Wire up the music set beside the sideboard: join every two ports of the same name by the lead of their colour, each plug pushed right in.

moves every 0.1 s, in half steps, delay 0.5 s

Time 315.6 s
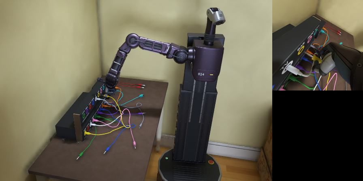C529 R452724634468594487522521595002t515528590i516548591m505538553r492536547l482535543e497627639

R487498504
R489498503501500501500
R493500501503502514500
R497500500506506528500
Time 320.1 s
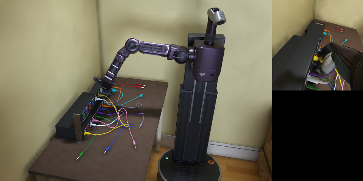C529 R440724636449586498531521593000t510531589i515551592m505538553r492536547l482535543e495635639

Rt500491500i499508499m500499502r500500501l500500501
R506494500t503491501i499508499m500499506r500497503l501498502
R511478497t504495501i500503499m500498506r500498505l500498504
R521460496m500500505r500499503l500499503
R547454488507500499500i500498500m500500504r500500502
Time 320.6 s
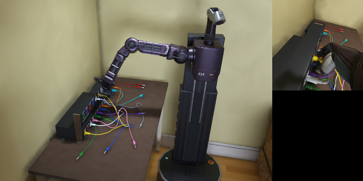C529 R440724636449586498531521593003t510529590i515552592m505538553r492536547l482535543e495634639

R574460483514500494500r500500502l500501503
R595472476523500492500t501500500
R599482475524500490500r500500502l500500501e504480470
R585490478521500490500m500500501r500500502l501499502e503486460
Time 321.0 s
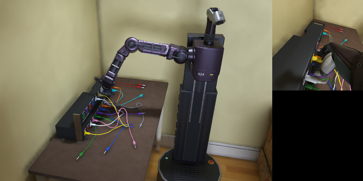C529 R441723636449586498531521593015t512521590i514560591m505536558r492533550l482533545e495632639

R562496486516500493500e503490460
R535498493510500496500l500500501e500500475
hold
hold
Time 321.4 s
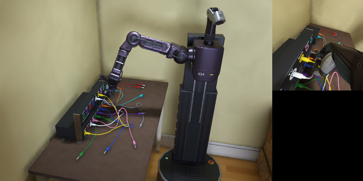C529 R453715633451587505532513594013t514521590i514558591m505536562r492534553l482534548e498623638

hold
hold
B500500499
B500501489
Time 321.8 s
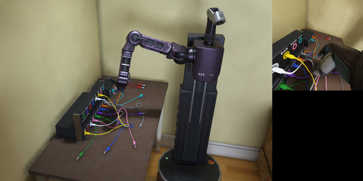C529 R466714631455588515532500595013t514521590i514558591m505536562r492533555l482533550e498621631

B500502472
B500503454
B500504443
B500504439
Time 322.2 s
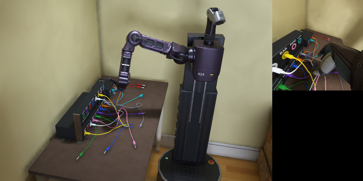C529 R466714631455588515532500595013t514521590i514558591m505536563r492533555l482533550e498621631

B500504444
B500503458
B500502476
hold
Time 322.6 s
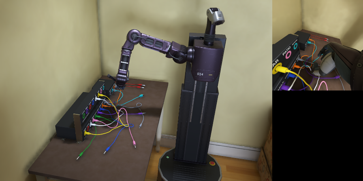C529 R467714644457588519540500591013t514521590i514558591m505536563r492533555l482533550e498621639

hold
hold
hold
hold
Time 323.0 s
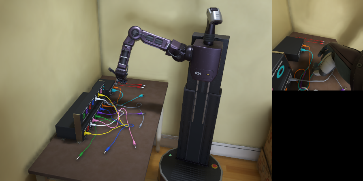C529 R470714665460588525553500585013t514521590i514558591m505536563r492533555l482533550e500621657

R503500500
R501508499e500512500
R501522499e500526500
R501538499e500542500
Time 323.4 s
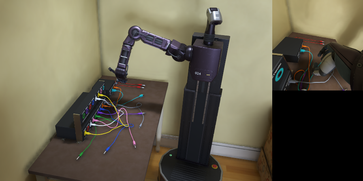C529 R470714666460588525553500584013t514521590i514558591m505536563r492533555l482533550e501621658

R501552499e499554501
R501562499e496564501
R501558499e496560501
R503548500e499552501
R503544500e500548500
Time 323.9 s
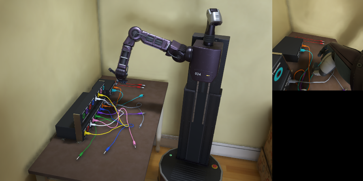C529 R470716666460588525553500584013t514521590i514558591m505536563r492533555l482533550e501623658

R503546500e500550500
R501548499e500550500
R501544499e500548500
R501534499e503538500
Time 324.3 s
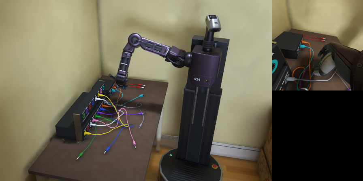C529 R470727666460588525553500585013t514521590i514558591m505536563r492533555l482533550e500634658

R501518499
hold
hold
R503500500
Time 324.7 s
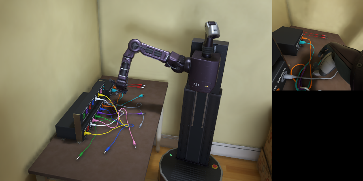C529 R470736666460588525553500585013t514521590i514558591m505536563r492533555l482533550e500643658

hold
hold
R508498503500508500500e500498492
R517498509500518500500e500494483
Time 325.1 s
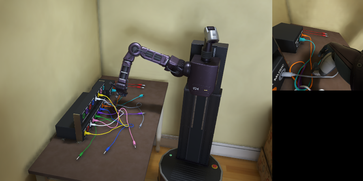C529 R470741666460588525554500584013t514521590i514558591m505536563r492533555l482533550e501648658

R525498514499530499500e500490475
R531500517499538499500e500492483
R534498520497542497500
R532500521497542497500
R531500523497542497500
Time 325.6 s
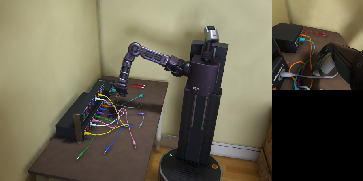C529 R470741666461588526555500584013t514521590i514558591m505536563r492533555l482533550e501648658

R531500523499542499500
R528498523499542499500
R525498523499542499500
R524498524499542499500
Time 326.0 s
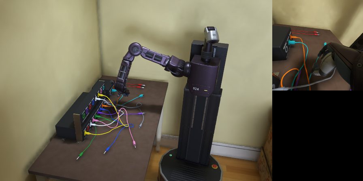C529 R476741669468589533572500569013t514521590i514558591m505536563r492533555l482533550e501646655

R522498526497542500500
R522500526497542500500
R524502524497542500500
R524502524497542500500
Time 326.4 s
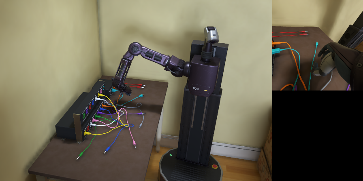C529 R482741674480590539589500546013t514521590i514558591m505536563r492533555l482533550e501646658

R524504524497542500500
R527506524497542500500
R528506523497542500500
R528506523497542500500
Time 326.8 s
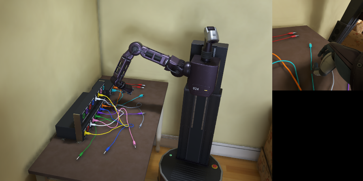C529 R486741679492591541598500519013t514521590i514558591m505536563r492533555l482533550e502647661

R527508524497540500500
R528512526497542500500
R527514524499542501500
R528514523499542501500
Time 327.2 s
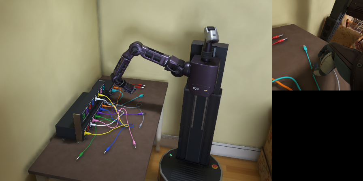C529 R491742684504591540600500490013t514521590i514558591m505536563r492533555l482533550e502648664

R528514523499540501500
R528516523499540501500
R528516523499540501500
R521512519499532501500
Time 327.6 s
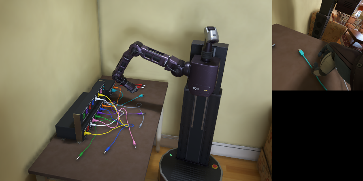C529 R497744689514592536593500463013t514521590i514558591m505536563r492533555l482533550e503650668

R515508513499522501500
R508504506499512501500
hold
hold
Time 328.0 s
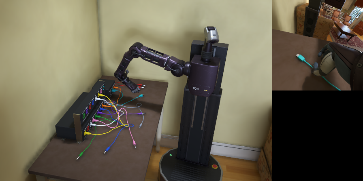C529 R502747694523593529579500438013t514521590i514558591m505536563r492533555l482533550e503653671

hold
hold
R511510506
R524522516500502500500
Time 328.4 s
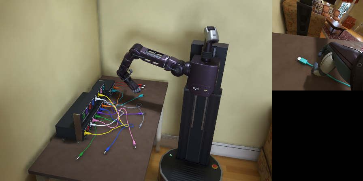C529 R505749697527593524567500426013t514521590i514558591m505536563r492533555l482533550e503656673

R534534526
R534540528
R527544521501502501500
R518544513
R510538504
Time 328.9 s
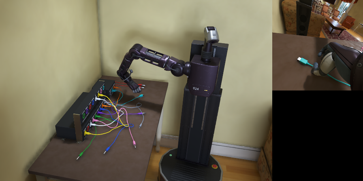C529 R506749697527593524567500425013t514521590i514558591m505536563r492533555l482533550e503657673

R506532500
R503520497
hold
hold
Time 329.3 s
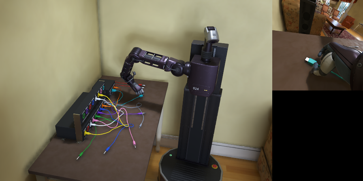C529 R512757702527593523566500425013t514521590i514558591m505536563r492533555l482533550e502664674

hold
hold
Rt500504500i500495500
R503500500
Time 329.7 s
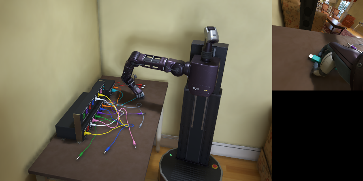C529 R513764703527593523565500424013t514521590i514558591m505536562r492533555l482533550e502671674

Rt500504500
Ri500495500
Rt500502500
Rt500498500i500499500
Rt500502499i500497498m500500499
Rt501506497i501494496m500500497r500500498l500500498
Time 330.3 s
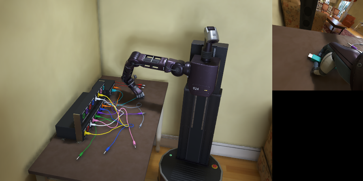C529 R513764703527593523565500424009t514523590i515554591m505536562r492533555l482533550e501671674

Rt501509496i501492495l501500498
R501496499t501505498i501495498m500500497r500500497
R501480499t500503499i500496499m500500497l501500498
R501464499r500500498
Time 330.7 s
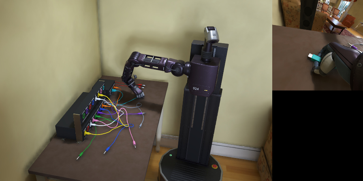C529 R513764703527593523565500424006t514525590i515551592m505536563r492533555l482533550e501671674

R501456499m500500497r500500498l500500498
R500458497i501496498r500500498l500500498
R500472497
Rm500501498r500501498l500500498
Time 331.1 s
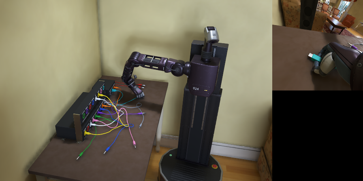C529 R513764703527593523565500424005t515526590i515551591m505536559r492533553l482533548e501671674

hold
R501500499
hold
Rr499501499l500501500
